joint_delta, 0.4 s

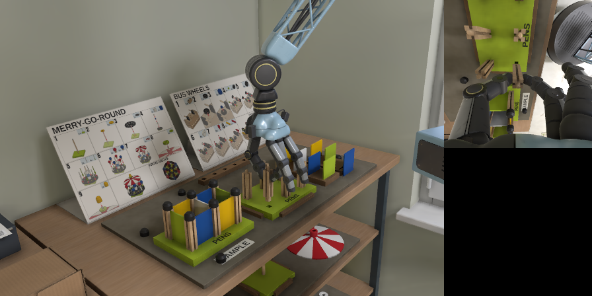R joints -3 50 39 111 -48 40 -131, 565 325 135, -4 -2 -100, -92 -38 5, 12, tips 0 -20 174, 30 95 176, 0 15 177, -30 94 176. Torso joints 619. Camera -377 848 627, 86 -36 -36, -40 -91 -5

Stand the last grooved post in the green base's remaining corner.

R499503497499497497501488t500532484i500500500m500454470r500500500
